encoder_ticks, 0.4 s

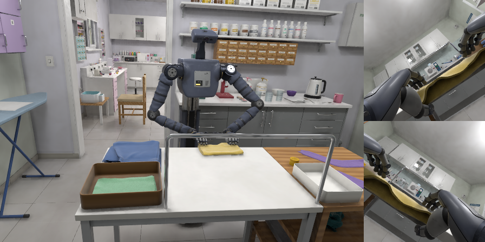R joints -1 24 -68 94 -95 -72 113, 406 -71 4, 86 -2 -52, 52 -3 86, 53, tips 15 13 124, 21 81 126, 4 80 125, -13 81 122, -28 82 109. L joints 37 39 -112 95 -79 -80 132, 437 101 4, 81 -28 -51, -49 15 -86, 52, tips 15 -13 125, 21 -80 125, 4 -80 125, -13 -81 122, -28 -81 109. Torso joints 744. Base. Camera 1665 -623 614, -91 28 -31, 28 96 4
2039,2324,1269,3114,973,1224,3333,53,15,13,124,21,81,126,4,80,125,-13,81,122,-28,82,109,2465,2487,769,3130,1150,1139,3555,52,15,-13,125,21,-80,125,4,-80,125,-13,-81,122,-28,-81,109,744,0,0,2048

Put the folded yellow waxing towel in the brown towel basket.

2035,2328,1273,3132,985,1231,3316,39,15,20,124,21,72,126,4,72,125,-13,72,122,-28,74,109,2476,2495,764,3151,1166,1147,3543,39,15,-19,125,21,-72,125,4,-72,125,-13,-72,122,-28,-71,109,743,0,0,2048
